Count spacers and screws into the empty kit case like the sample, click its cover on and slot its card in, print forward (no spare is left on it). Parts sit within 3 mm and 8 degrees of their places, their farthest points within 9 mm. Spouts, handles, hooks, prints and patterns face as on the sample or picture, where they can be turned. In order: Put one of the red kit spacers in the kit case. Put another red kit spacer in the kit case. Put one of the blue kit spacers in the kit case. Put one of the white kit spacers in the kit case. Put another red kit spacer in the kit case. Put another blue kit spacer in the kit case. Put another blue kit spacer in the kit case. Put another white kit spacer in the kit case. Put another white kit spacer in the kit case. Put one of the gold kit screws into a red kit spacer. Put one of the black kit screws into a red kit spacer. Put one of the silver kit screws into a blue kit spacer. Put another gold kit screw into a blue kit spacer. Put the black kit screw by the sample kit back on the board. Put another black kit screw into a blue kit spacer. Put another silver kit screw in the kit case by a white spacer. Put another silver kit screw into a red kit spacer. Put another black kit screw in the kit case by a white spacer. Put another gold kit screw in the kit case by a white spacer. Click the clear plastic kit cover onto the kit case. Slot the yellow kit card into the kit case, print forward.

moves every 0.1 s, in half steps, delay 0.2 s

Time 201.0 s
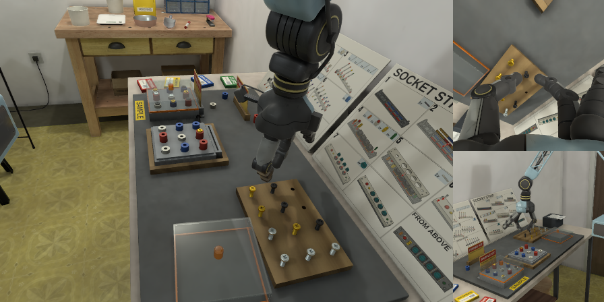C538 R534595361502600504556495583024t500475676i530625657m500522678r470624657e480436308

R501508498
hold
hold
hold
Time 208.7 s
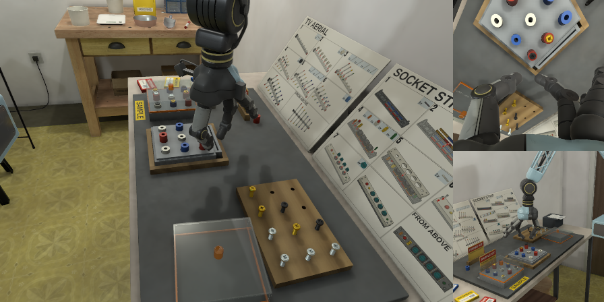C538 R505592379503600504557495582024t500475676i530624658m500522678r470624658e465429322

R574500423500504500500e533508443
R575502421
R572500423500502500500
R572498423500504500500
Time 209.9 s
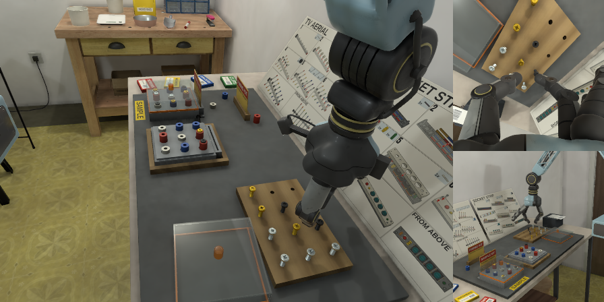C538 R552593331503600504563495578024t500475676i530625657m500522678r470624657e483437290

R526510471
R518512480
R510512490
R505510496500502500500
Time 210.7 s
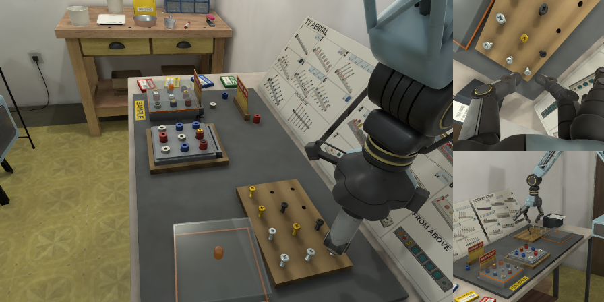C538 R559597324503600504563495577024t500475676i530625657m500522678r470624657e488442286

R500508500
R500516500
R500522500
R500522500
R500518500
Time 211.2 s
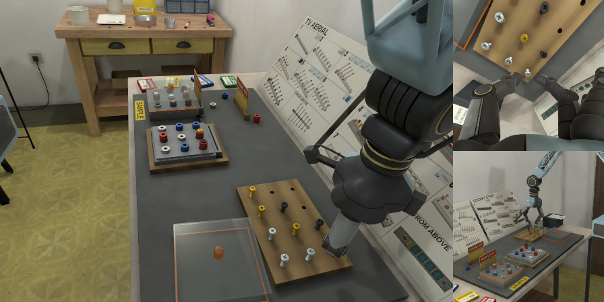C538 R559600324503600504563495577024t500475676i530625657m500522678r470624657e489443286

R500512500t500501500m500498500
R498508499t500505500m500495500
R498506499
Rt500505500m500495500
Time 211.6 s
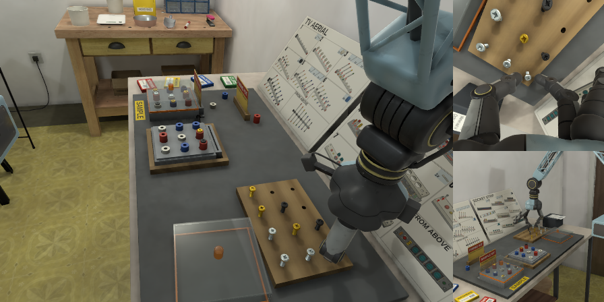C538 R559603324503600504563495577022t500476676i530625657m500521678r470624657e491445287

Rt500505500m500495500
Rt500505500m500495500
Rt500505500m500495500
Rt500502499i500499501m500496498r500499501
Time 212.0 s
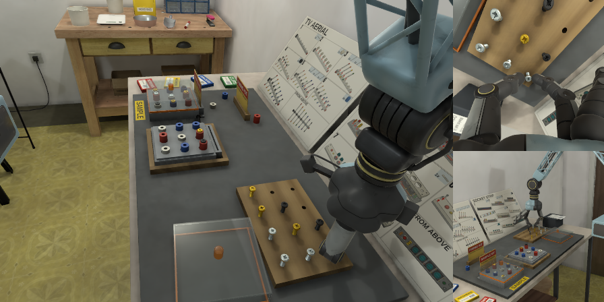C538 R559603324503600504563495577011t500481676i530625657m500516679r470624657e491445287

Rt500504498i500494505m500491496r500496504
Rt500506497i500493506m500487494r500493506
Ri500492506m500489495r500492506
R500498500t500508497i500492506m500488495r500492506
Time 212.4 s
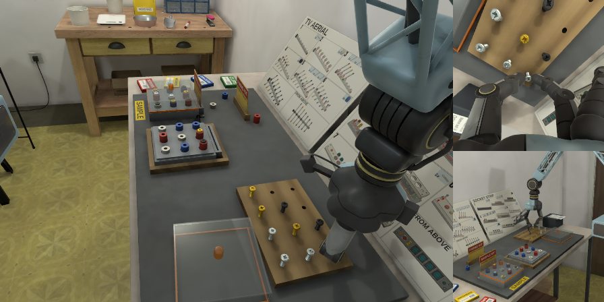C538 R559603324503600504563495577009t500482676i530620660m500515678r470621660e491445287

R500486500i500492506r500492506
R499472502i500492505r500492505
R494448506i500492505r500492505
R484430516i500492505r500492505
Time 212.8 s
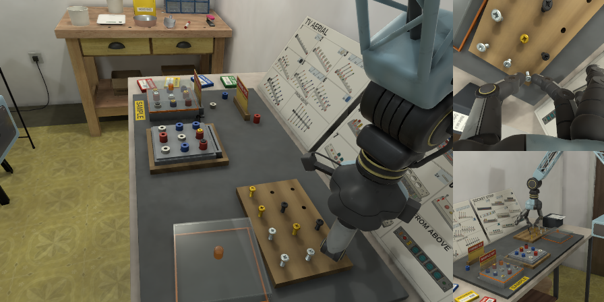C538 R558600324503600504563495577009t500482676i530611667m500514678r470611667e489443287

R465432537i500492505r500492505
R447446557500502500500i500492505r500492505
R435464569i500492504m500489496r500492504
R430478573499502502500
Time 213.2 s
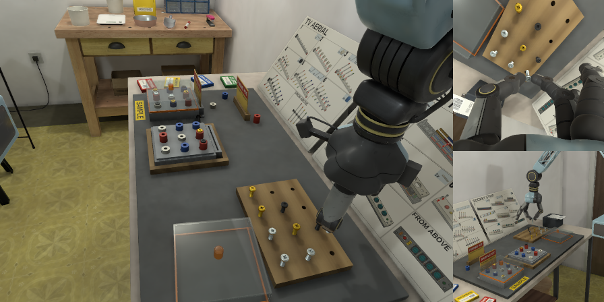C538 R551587331503600504564494577009t500482676i530601673m500514678r470602673e479434290

R429488575499502502500
R430496578i500497501r500497501
R428498577500502500500
R427498576500504500500
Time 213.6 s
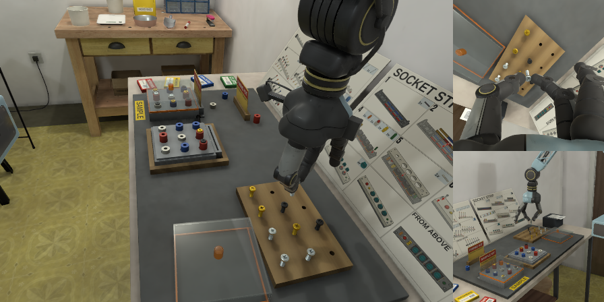C538 R536584348503600504565495576009t500482676i530596676m500515678r470596676e471428299

R428498577e476490537
R428500577501502503500
R429500575
R427500576
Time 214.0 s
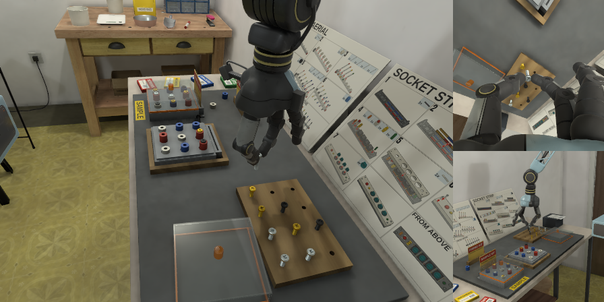C538 R520584364503600503567495575009t500482676i530594676m500515678r470594676e465426309

R427500576500502500500
R429500575
R429500575502502501500
R428500577502502501500
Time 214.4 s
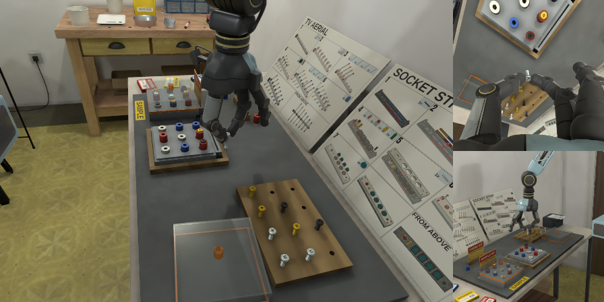C538 R504584381503600503567495574009t500482676i530594676m500515678r470594676e459425319

R429500575
R432500570500502500500
R442500561
R452502551502502501500
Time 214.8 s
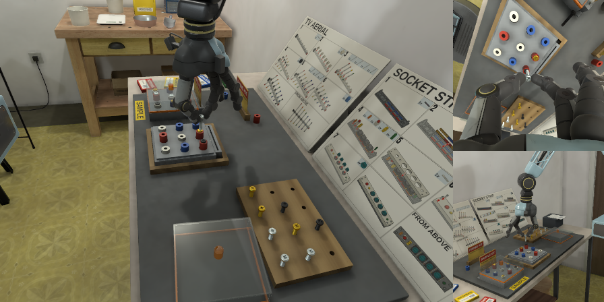C538 R489584397503600503569495573009t500482676i530594676m500515678r470594676e453425329

R463502541
R469502533
R476502526
R481502517
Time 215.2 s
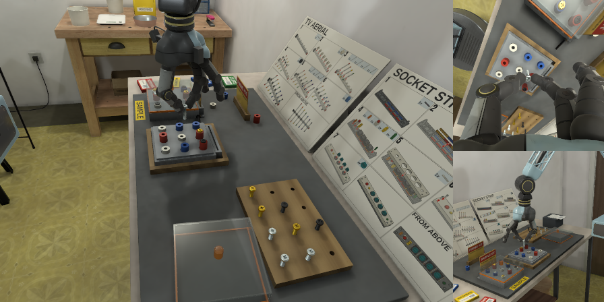C538 R480584407503600504569495572009t500482676i530594676m500515678r470594676e450426335

R491502508
R495502504
R498502503
hold
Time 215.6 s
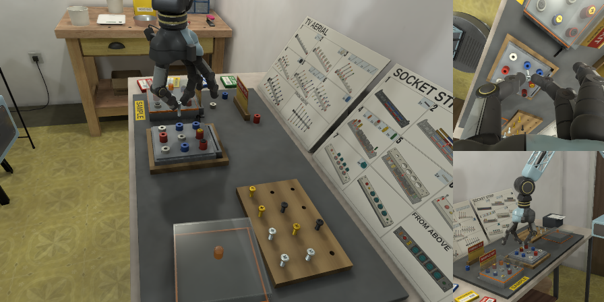C538 R477585409503600504569495572009t500482676i530594676m500515678r470594676e449427337

hold
R499500497
hold
R500508500
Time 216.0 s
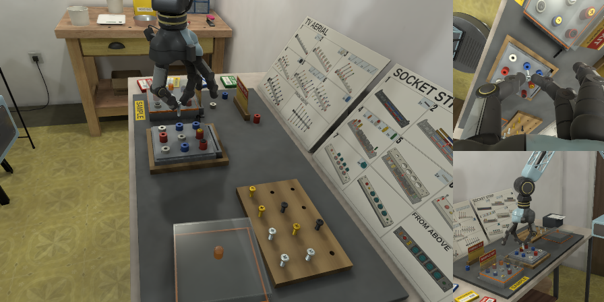C538 R477585410503600504569495572009t500482676i530594676m500515678r470594676e450427338

R502516501
R502520501
R500520500
R500518500
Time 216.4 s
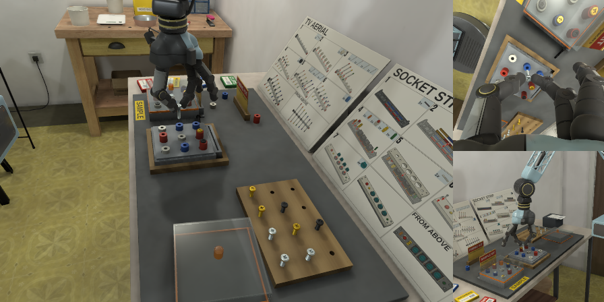C538 R477588410503600504569495572009t500482676i530594676m500515678r470594676e451428339

R500514500
R501512498
R501510498
R500506500
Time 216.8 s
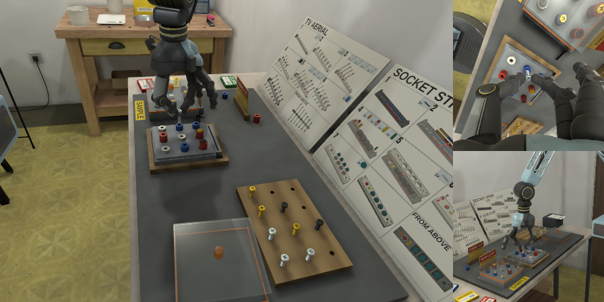C538 R477591410503600504569495572009t500482676i530594676m500515678r470594676e452430341

R500504500
hold
hold
hold
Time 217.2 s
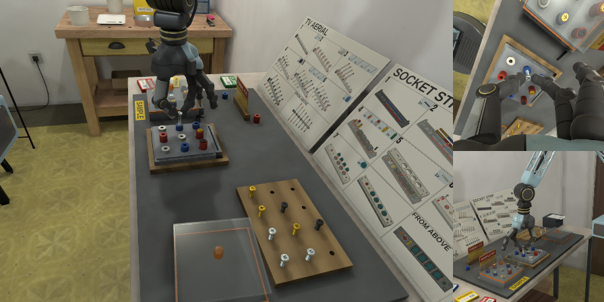C538 R477593410503600504569495572009t500482676i530594676m500515678r470594676e452430342

R498506499
R497514498
R498520499
R500520500t500506498m500492497
R500520500t500502499m500497499
